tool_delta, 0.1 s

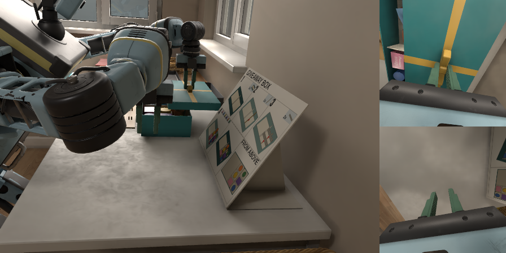R -84 293 747, -1 100 1, 99 1 14, 29. L 19 296 1238, 0 100 0, 99 0 14, 17. Base. Camera 444, 3 35 94, 100 -7 0

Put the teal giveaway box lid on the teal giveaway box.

R500500500500500500500 L499473501501500500492 B500500500
